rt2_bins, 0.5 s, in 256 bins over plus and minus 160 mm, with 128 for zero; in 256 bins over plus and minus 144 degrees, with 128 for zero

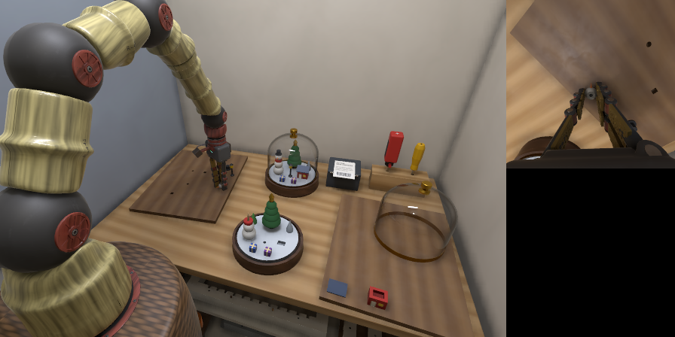R 652 -4 34, 0 0 -100, 59 81 0, 23. Base. Camera -164 -379 668, 81 24 -54, 27 -96 -3

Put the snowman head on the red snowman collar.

0 106 112 178 128 128 130 230 128 128 128
